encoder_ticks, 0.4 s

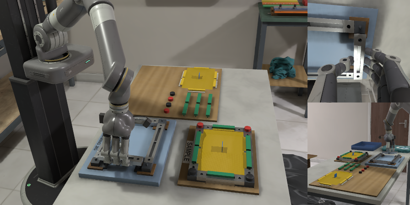R joints 9 51 -31 80 5 65 13, 617 -325 75, -4 -7 -100, 28 -96 5, 24, tips 0 -24 175, 30 23 178, 0 23 178, -30 23 178. Torso joints 735. Camera 1164 -1023 782, -43 75 -50, 88 48 -5
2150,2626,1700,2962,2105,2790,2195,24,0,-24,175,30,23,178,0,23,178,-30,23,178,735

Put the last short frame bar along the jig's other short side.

2149,2628,1701,2973,2118,2768,2203,9,0,-5,167,30,11,174,0,13,174,-30,12,174,735
